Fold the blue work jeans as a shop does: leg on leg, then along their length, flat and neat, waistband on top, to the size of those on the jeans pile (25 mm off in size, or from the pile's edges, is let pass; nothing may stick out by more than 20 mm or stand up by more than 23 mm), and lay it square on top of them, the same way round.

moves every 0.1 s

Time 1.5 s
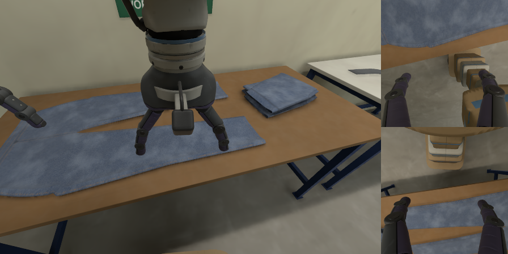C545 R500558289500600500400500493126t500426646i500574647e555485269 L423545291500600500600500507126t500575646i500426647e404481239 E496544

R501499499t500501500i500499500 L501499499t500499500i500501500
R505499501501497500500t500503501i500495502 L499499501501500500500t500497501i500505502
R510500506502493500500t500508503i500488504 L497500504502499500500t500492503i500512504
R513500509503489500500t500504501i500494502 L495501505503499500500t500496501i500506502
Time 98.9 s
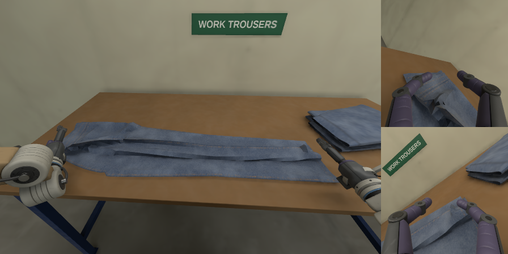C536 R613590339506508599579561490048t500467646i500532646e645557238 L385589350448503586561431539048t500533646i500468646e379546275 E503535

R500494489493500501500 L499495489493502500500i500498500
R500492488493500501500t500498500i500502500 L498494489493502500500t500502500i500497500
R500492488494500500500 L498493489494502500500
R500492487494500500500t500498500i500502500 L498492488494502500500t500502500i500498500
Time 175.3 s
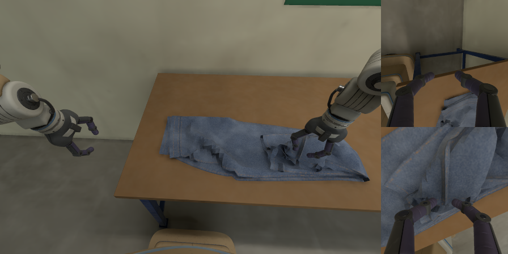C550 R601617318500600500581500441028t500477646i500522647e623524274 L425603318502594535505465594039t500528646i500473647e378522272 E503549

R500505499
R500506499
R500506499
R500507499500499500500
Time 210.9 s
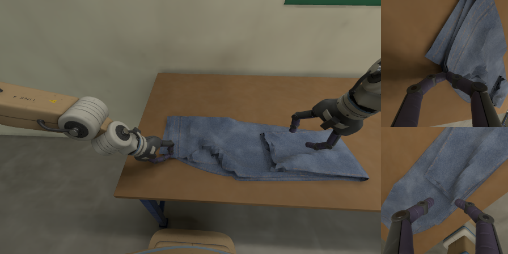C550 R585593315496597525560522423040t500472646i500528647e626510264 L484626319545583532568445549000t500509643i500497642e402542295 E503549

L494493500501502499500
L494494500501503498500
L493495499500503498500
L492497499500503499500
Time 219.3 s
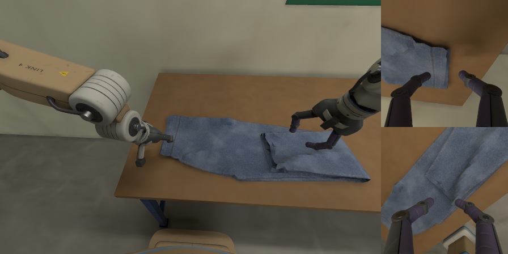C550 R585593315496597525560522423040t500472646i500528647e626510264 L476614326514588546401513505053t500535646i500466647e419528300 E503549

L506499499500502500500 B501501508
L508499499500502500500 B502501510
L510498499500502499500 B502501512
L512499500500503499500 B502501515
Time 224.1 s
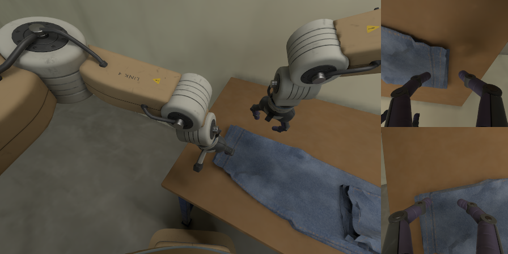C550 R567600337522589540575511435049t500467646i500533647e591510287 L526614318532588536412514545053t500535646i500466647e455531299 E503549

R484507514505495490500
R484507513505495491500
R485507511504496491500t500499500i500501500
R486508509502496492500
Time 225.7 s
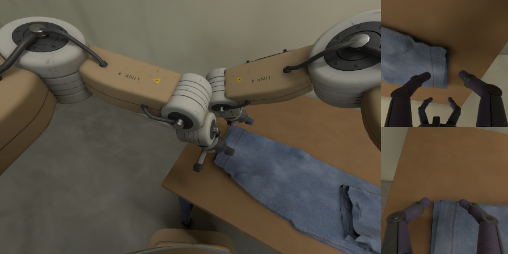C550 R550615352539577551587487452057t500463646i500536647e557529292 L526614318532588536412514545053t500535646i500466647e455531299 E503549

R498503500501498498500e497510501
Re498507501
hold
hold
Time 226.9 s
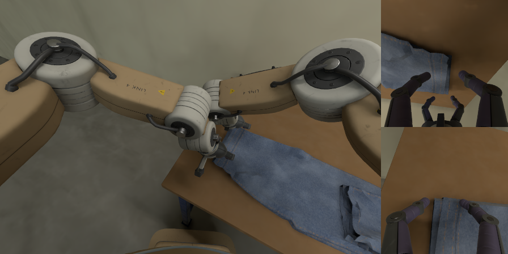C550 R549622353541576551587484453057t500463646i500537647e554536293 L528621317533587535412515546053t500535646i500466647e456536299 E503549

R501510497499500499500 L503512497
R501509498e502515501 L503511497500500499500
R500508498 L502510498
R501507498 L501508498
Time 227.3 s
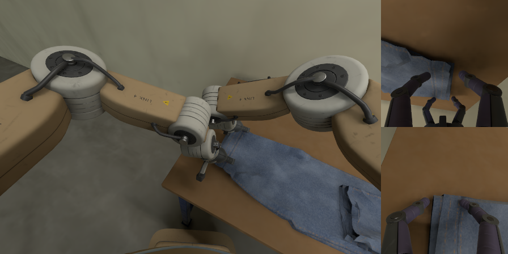C550 R550626352542576550587483453057t500463646i500537647e555541293 L529626316534587535413516546053t500535646i500466647e457540299 E503549

R500505498500500499500t500501500i500499500 L502506498499501499500t500499500i500501500
R501502497t500506499i500491499 L502502498t500494499i500509499
R502500497499500499500t500514497i500480495 L501500497499500499500t500496500i500504500
R504500497499500498500t500525493i500465488 L503500497t500489498i500515497
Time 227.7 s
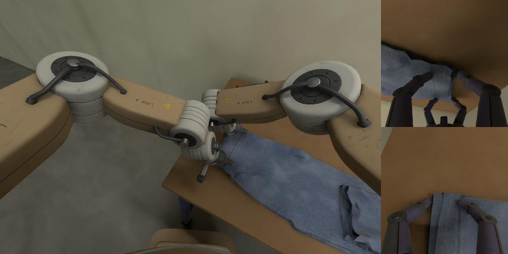C550 R550629352543576550587482453042t500470645i500528646e554543293 L530628316535587534413517546044t500532646i500471646e457542299 E503549

R504499497499500498500t500527491i500464485 L503500497499500498500t500480495i500526492
R503498497t500491503i500514505 L503500497t500479494i500528490
R503498497499500499500t500482506i500527510 L502498498499500498500t500488497i500515495
R503499497499500498500t500482506i500530509 L502498498499500498500t500499502i500498503
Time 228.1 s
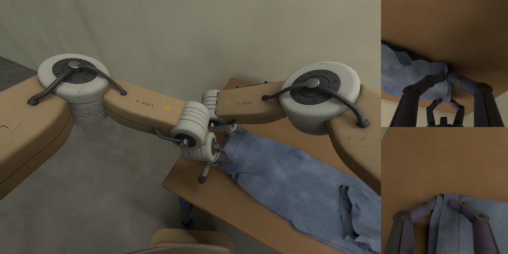C550 R551629351544575549586480454019t500479644i500514643e554543293 L531629315537587533413519546002t500513641i500494639e457543299 E503549

R503499497499500498500t500498502i500517504 L501498498499500498500t500504504i500491506
R502500498499500498500t500501500i500497499 L501499498499500497500t500505503i500490505
R503501498499500498500t500514496i500472492 L501499499499500497500t500506502i500490504
R504501497498500497500t500526490i500455481 L501499499499500498500t500506501i500491502
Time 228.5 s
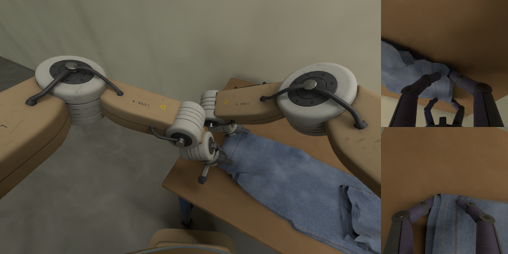C550 R552628351546575548586477454041t500473646i500531648e553543293 L532629315540586532414523546014t500517645i500486645e455544300 E503549

Rt500532484i500452471 L502499498499500498500t500503501i500495502
R502498497499500498500t500521491i500472485 L501499498498500497500i500498501
R501499497499500498500t500513496i500483493 L501500498498500497500
R501499498499500498500t500507499i500491498 L501501498499500497500t500488496i500519493
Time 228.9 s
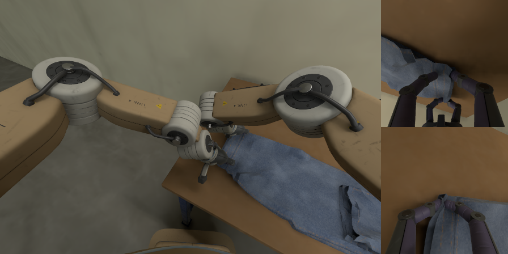C550 R553629350549574547585473455000t500489642i500506641e552544292 L532628315544585530415528545024t500520646i500480647e453545300 E503549

R502499498499500498500t500504500i500495500 L501501498499500497500t500476489i500536481
R502499498499500498500e497509500 L501500498498500498500t500468482i500544470
R502500498499500498500t500504499i500497500e499511500 L501499498498500498500t500479489i500528483
Rt500503499i500498500e501508500 Lt500485493i500521489
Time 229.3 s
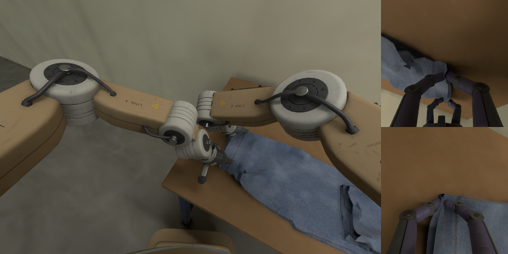C550 R554628350551573545584469455002t500487644i500506642e551546292 L533628314547584528416532544000t500510642i500494642e451546301 E503549

R501499499500500499500t500503500i500499501e502507499 L500499499500500499500t500490497i500513495
R501499498t500504499i500497500e503509500 L500499499t500494499i500507498
Rt500508497i500491497 L500499499500500499500i500508497
R501500499499500499500t500512495i500486494 L500499499499500498500t500491496i500511495
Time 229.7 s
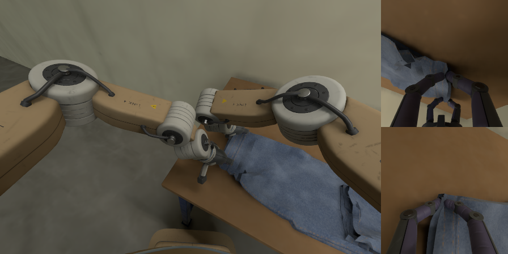C550 R554628349551573545584469455002t500488645i500506643e552548292 L533628314548583528416533544001t500511644i500494643e450546301 E503549

Rt500519490i500476486 L500500499t500490496i500513495
R500500499500500499500t500520490i500475485 L500500499499501498500i500512495
R501500499500500499500i500476486
Rt500518491i500477487e501507499 Li500513494
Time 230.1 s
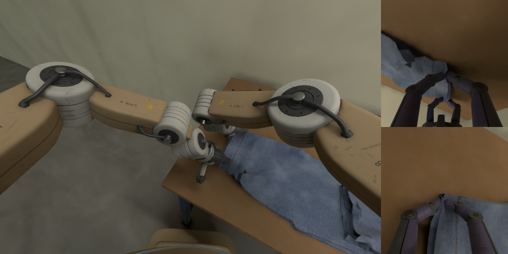C550 R554629350553572544583467456000t500489644i500506643e551549292 L533628314550582527418536544000t500511644i500494644e448547301 E503549

Rt500521489i500473483 Lt500486494i500517491
Rt500528483i500464474 L500500499500500499500t500480489i500526484
R501500498500500499500t500529482i500463472 L500500499499500499500t500476487i500531480
L500500499499500499500t500473484i500535475
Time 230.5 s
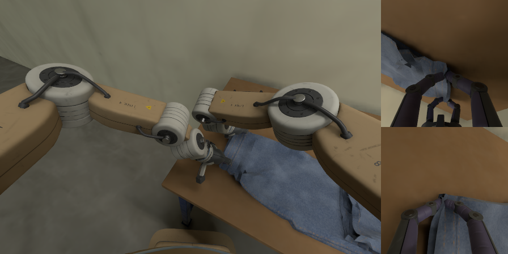C550 R554629350553572544583466456000t500490644i500506643e551551291 L533629314551582526418537544000t500510644i500494644e447548301 E503549

Lt500471481i500538471
hold
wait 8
R501497499500500501500 L500496499
R501494499501500502500 L500493498
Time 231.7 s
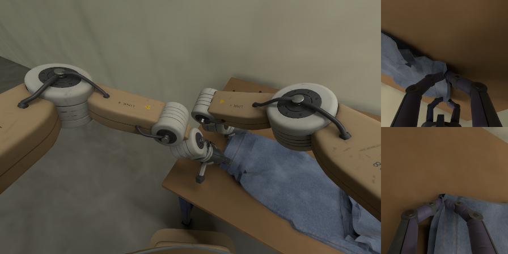C550 R554629350553572544583466456000t500490644i500506643e551550291 L533628314551582526418538544000t500509644i500494644e446547302 E503549

R501490499501500503500 L500491499t500473483i500536474
R500488499502500503500t500524486i500468478 L500489499t500478488i500530481e502490500
R501487499502500504500t500519490i500475485 L500487499501500501500t500484492i500522488
R500487499502500504500t500513494i500483491 L499487499t500488495i500517492
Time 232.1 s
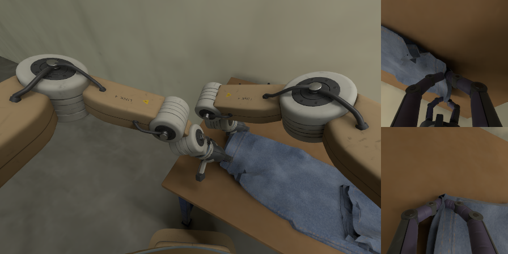C550 R554625350549574546585471455000t500490644i500506643e556546293 L532624314551582526418537544000t500510644i500494644e447543302 E503549

R500486500503500504500t500512494i500483492e509484502 L500487499
R500486499502500504500 L499487499t500487494
R500487499502500504500t500513494 L499488498i500518491
R500488499502500504500e508488502 L499489499500499501500
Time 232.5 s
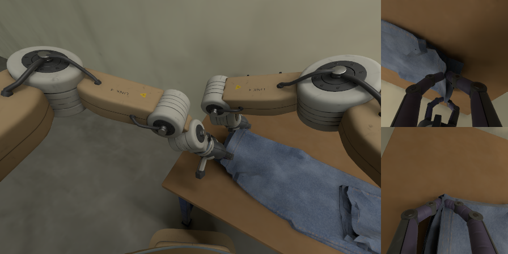C550 R553620350545575549586478454000t500489645i500506644e560540294 L532620314551582526418536544000t500510645i500494644e446540302 E503549

R500489499502500503500e505488499 L499490499
R500491499501500502500t500517492i500479488e503492500 L500491498
R500494499t500515493i500481490e501496500 L500494499
R501498499500501501500i500482491e499499500
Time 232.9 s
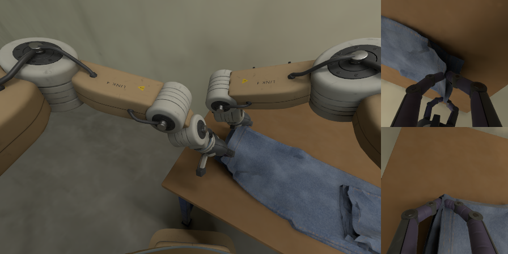C550 R553616350542576550587482454000t500489645i500506644e562535295 L532616314550583527417536543000t500510645i500494644e446537302 E503549

Rt500513494i500483492
Rt500515493i500481490
Rt500519490i500476486
Rt500522488i500472482
R500498499501500501500t500526485i500466477 L500500500
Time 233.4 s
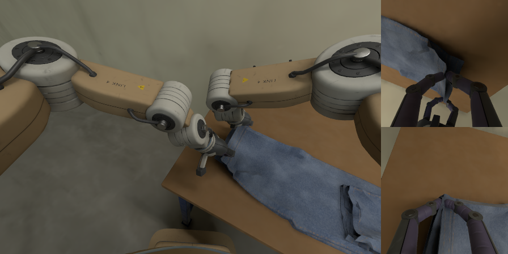C550 R553616350542576550587482453000t500489645i500506644e562535294 L532616314550583527417536543000t500510645i500494644e446537301 E503549

R500496499502500502500t500529482i500463473 L500501502500500499500
R500495499502499503500t500524486i500469479e506493500 L500503503
R499494499502499504500t500518490i500476486e506491500 L500505505500500499500
R500493499503500505500t500515493i500480490e509491500 L501506506500500498500
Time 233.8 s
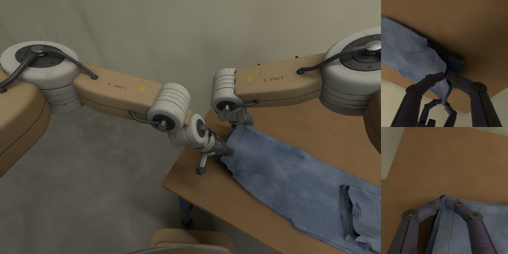C550 R553615350538576552588487454000t500490645i500506644e565532294 L532618316551582527418537543000t500510645i500494644e446539302 E503549

R500493499503500506500t500514493i500481490e511491500 L501506506
R500492499504500507500t500515493i500480490e512488499 L501506507501500498500
R500492499504500507500t500519490i500476486e513490499 L502507507500500498500
R500492499504500506500t500522488i500472482e512492499 L501508507500499498500
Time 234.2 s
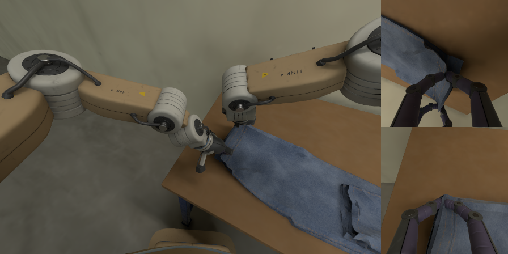C550 R553612350531577556588498453000t500489645i500506644e570527294 L533621319553581527419539543000t500510645i500494644e445543302 E503549

R499492499503500506500t500525485i500468478 L501507507500500498500
R499492499503500506500t500527483i500464474 L501506506500500498500
R499493498503500506500t500530480i500461470 L501506506500500498500
R500494498503500505500 L501505505500500498500
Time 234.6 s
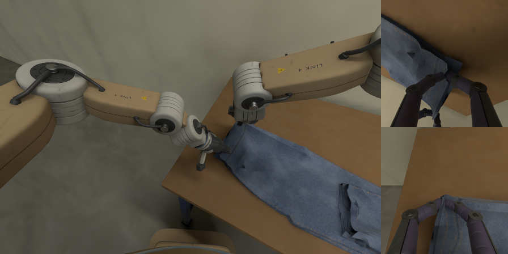C550 R553610350525576560588507453000t500490645i500506644e575524294 L533625322555579527420541543000t500510645i500494644e444546302 E503549

R500494499503500504500 L501504504
R499495499502500503500 L500502502500500499500t500488494i500516492
Ri500462471 L499498500500499498500t500495497i500506497
L498495500499499498500t500507500i500491501
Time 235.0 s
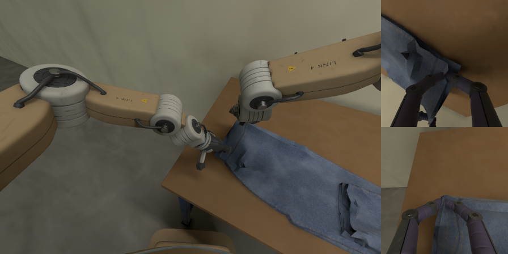C550 R553609350521576562588514454000t500490645i500506643e578523293 L534626324557578527420543543000t500510645i500494644e443548302 E503549

L496495501499500498500t500510501i500486502
L495495502499500497500t500514502i500481503
L494494503498500496500i500488502
L495494507498500496500t500509500i500490501
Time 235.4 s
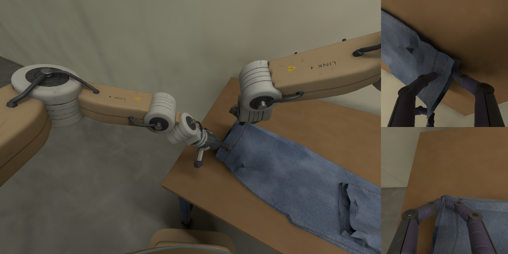C550 R553609350521576562588514454000t500490645i500506643e578524293 L533625325559577525422547542027t500522646i500479646e439548302 E503549

L497495509
L500495511499500498500t500507500i500493500
L503496512498500496500
L506497512498500496500t500507500i500492500
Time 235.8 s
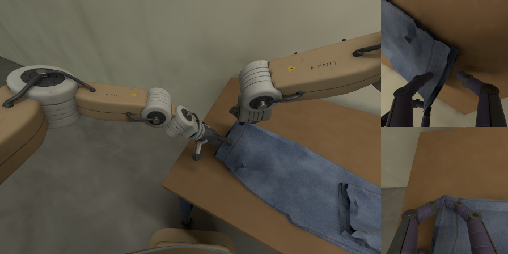C550 R553609350521576562588514454000t500490645i500506643e578524293 L532623330563574523424552540045t500532646i500470647e438549302 E503549

L508498513499500497500
L510499511499500498500t500507500i500492500
L511500509499500498500
L511500507499500498500t500507500i500493500
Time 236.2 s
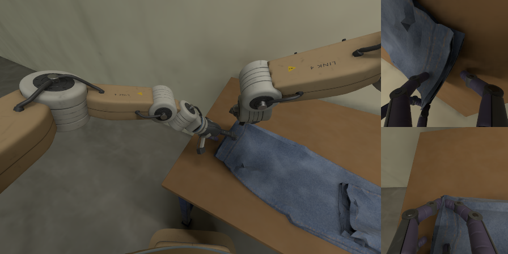C550 R553609350521576562588514454000t500490645i500506643e578523293 L537623336566572521427555539061t500539646i500462647e442551302 E503549

L510499505499500498500
L509498503500500498500t500505500i500495500
L507498500
L505499499
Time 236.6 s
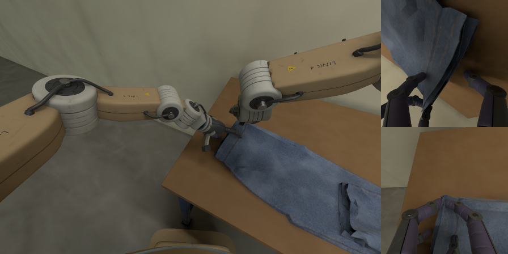C550 R553609350521576562588514454000t500490645i500506643e578523293 L541623338568571521428557539072t500545646i500456647e446553301 E503549

hold
hold
Lt500502500
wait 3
Lt500502500
L502499498t500504500i500498500
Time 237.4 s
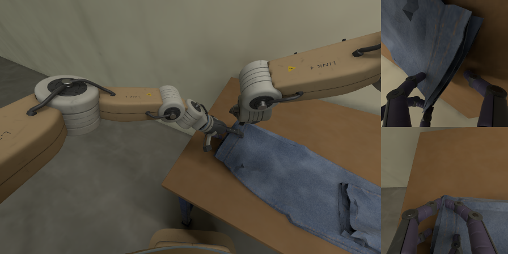C550 R553609350521576562588514454000t500490645i500506643e578524293 L542623338567571521428557539073t500545646i500456647e447553301 E503549

L507500498
L512500497
L514501495t500503500
L514501492t500497500i500504500
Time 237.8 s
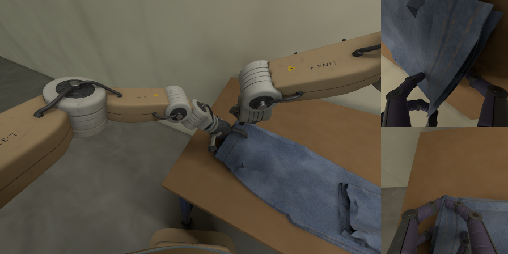C550 R553609350521576562588514454000t500490645i500506643e578524293 L546623337567571521428557539076t500547646i500454647e451553300 E503549

L513501490t500493500i500510499
L509501489t500487499i500519498e509501498
R499498499 L504500489t500500501i500499500e502499499
L498499488t500502501i500496501
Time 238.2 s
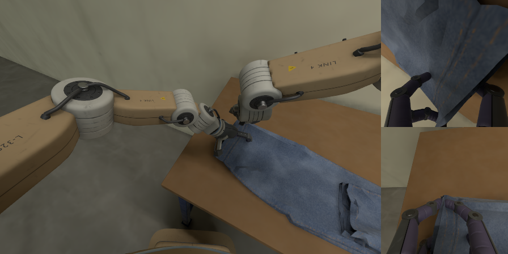C550 R553609350521576562588514454000t500490645i500506643e578523293 L550623334567571521428557539054t500537645i500467646e454553299 E503549

L493500486
L489500485t500498500i500501500
L488501485499500500500t500498500
L488501485t500497499i500505499
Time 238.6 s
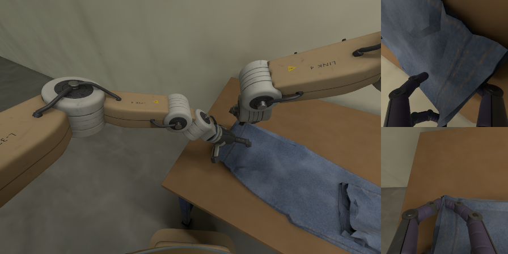C550 R553609350521576562588514454000t500490645i500506643e578523293 L547624328567571521428557539059t500538646i500462647e449553300 E503549

L487500485t500485497i500522495
L487500486t500476494i500535490
L488499486t500466487i500545479
L489499486t500506503i500491504
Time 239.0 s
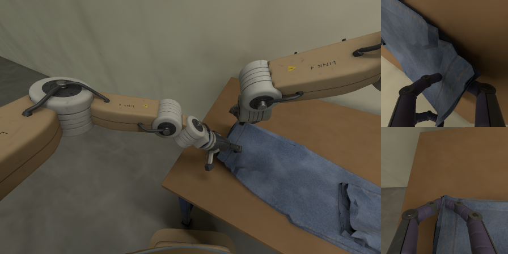C550 R553609350521576562588514454000t500490645i500506643e578523293 L542624321568571521428558538003t500513640i500493638e442554301 E503549

L489498488t500519507i500476509
Rt500529481 L491499490i500476509
Rt500527483i500464474 L493498494t500506502i500491503e495497501
Rt500528482i500463473 L496498497t500498500i500501500
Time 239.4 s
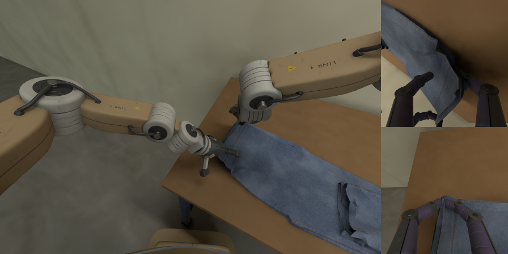C550 R553609350521576562588514454000t500490644i500505643e578523293 L538624318568571521428558538044t500531647i500470648e439553302 E503549

Rt500527483i500464474 Lt500495499
Rt500528482i500463473 L499499498
Rt500523487i500469480
Ri500470481
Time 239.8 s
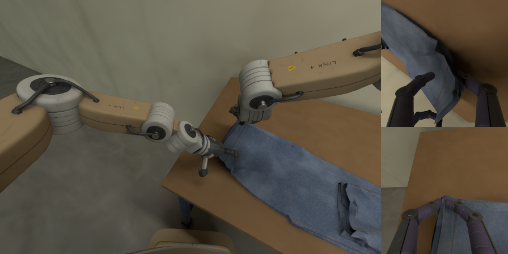C550 R553608350521576562588514454000t500489645i500506644e578523293 L538624317567571520428558538037t500527646i500474647e438553302 E503549

Rt500519490i500474485
Rt500523487i500470481
Rt500517492i500478488
Rt500513494i500483492
Lt500497500i500503500
L499499500t500493498i500511497
Rt500514493i500482491 L498500502t500498500i500503500
L496500502t500495499i500507498
L496500501t500485496i500519493
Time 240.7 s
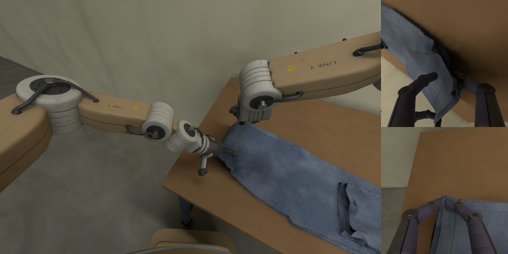C550 R553608350521576562588514454000t500489645i500506644e578523293 L537625318567571520428558538026t500522646i500480646e438553302 E503549

L496500501t500496501i500503501
L496500501t500500501i500500501
L496500501t500490497i500514495
L496500501t500475487i500534480
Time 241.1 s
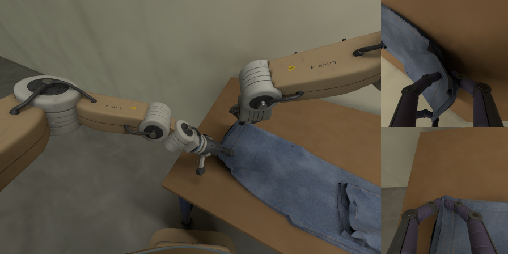C550 R553608350521576562588514454000t500489645i500506644e578523293 L536625319567571520428558538009t500514645i500489644e436553302 E503549

L496499501t500470482i500540472
L496499501t500473483
L496500501i500538473
L496500501
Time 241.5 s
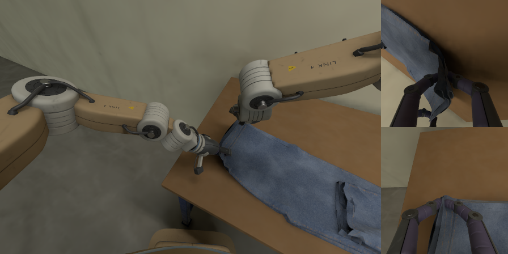C550 R553608350521576562588514454000t500489645i500506644e578523293 L534626320568571520428558538002t500510643i500492643e435554302 E503549

L497499500t500474484
hold
hold
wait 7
R500498499500500501500 L499495497501500501500
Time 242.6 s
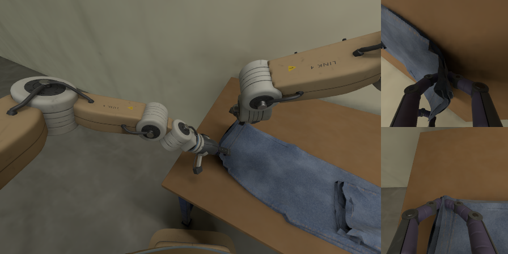C550 R553608350521576562588514454000t500489645i500506644e578523293 L534626320567571520428557538002t500510643i500492643e435554302 E503549

R500497499501500502500 L499492496
R501497498501500503500t500516492i500480489 L500491496501500501500
R502497498501500503500t500514493i500482491 L500490495501500502500
R502496498501500503500 L500488494
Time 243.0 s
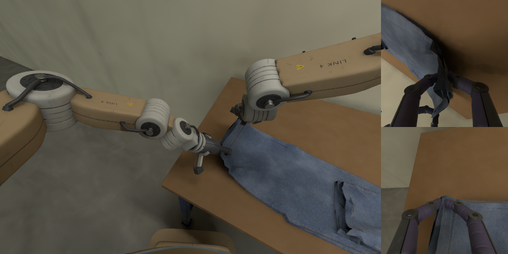C550 R553608350518576563587518454000t500489645i500506644e581523293 L534622319566572522427555539002t500510643i500492643e435551302 E503549

R501495498501500503500 L500488495500500502500
R502495498501500504500 L501487495500500503500
R503494498502500504500 L502485494501501503500
R503493497502500504500 L502485494501501503500
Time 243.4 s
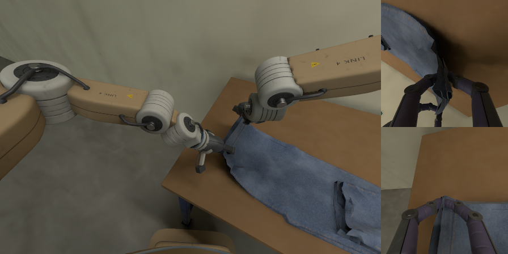C550 R554606350513575564586524455000t500489645i500506644e586522292 L535617317563574522425552540002t500510643i500492643e437546302 E503549

R503493497501500504500 L503484494501500502500e508485500
R503493497501500505500 L503483494501500502500e510483499
R504492497502500505500 L503483495501500503500
R504491497502499505500t500516492i500480489 L504482494501501503500
